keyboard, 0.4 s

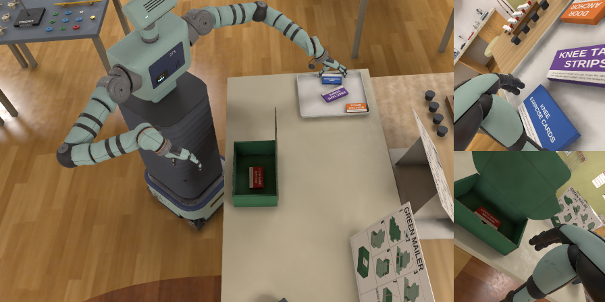R -287 1295 896, 7 100 -2, 97 -7 -22, 81, tips 13 -10 103, 18 89 104, 3 90 105. L 333 1491 1485, 2 100 0, -99 2 11, 81, tips 12 19 98, 18 -100 98, 3 -100 99. Base. Camera 1519, -9 80 59, 99 11 0

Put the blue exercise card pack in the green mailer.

L> f11 w1
